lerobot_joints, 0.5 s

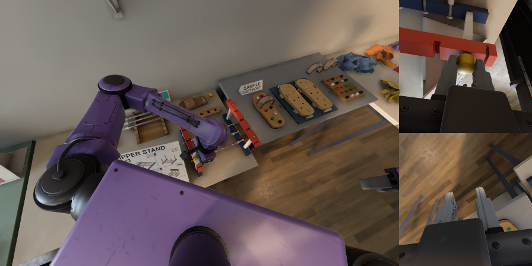R joints 87 115 106 130 -38 -123 -129, 300 -460 332, 0 0 -100, -13 99 0, 31. L joints 81 29 83 130 -50 -119 92, 258 74 195, -18 21 -96, -76 -65 0, 26. Torso joints 834. Base. Head 17 63. Camera 110 18 749, 43 13 -89, 30 -96 0
{"right_j1.pos": 87.1, "right_j2.pos": 114.8, "right_j3.pos": 105.7, "right_j4.pos": 129.7, "right_j5.pos": -38.0, "right_j6.pos": -123.1, "right_j7.pos": -129.1, "right_grip.pos": 33, "left_j1.pos": 80.7, "left_j2.pos": 29.5, "left_j3.pos": 83.1, "left_j4.pos": 129.8, "left_j5.pos": -50.5, "left_j6.pos": -119.0, "left_j7.pos": 92.2, "left_grip.pos": 27, "t1.pos": 833.7, "forward.pos": 0.0, "left.pos": 0.0, "turn_left.pos": 0.0, "pan.pos": 17.2, "tilt.pos": 63.1}

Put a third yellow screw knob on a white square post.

{"right_j1.pos": 87.1, "right_j2.pos": 114.8, "right_j3.pos": 105.5, "right_j4.pos": 129.7, "right_j5.pos": -38.1, "right_j6.pos": -123.0, "right_j7.pos": -129.2, "right_grip.pos": 33, "left_j1.pos": 81.6, "left_j2.pos": 29.0, "left_j3.pos": 84.1, "left_j4.pos": 129.6, "left_j5.pos": -48.3, "left_j6.pos": -119.9, "left_j7.pos": 92.9, "left_grip.pos": 42, "t1.pos": 834.3, "forward.pos": 0.0, "left.pos": 0.0, "turn_left.pos": 0.0, "pan.pos": 17.0, "tilt.pos": 63.0}
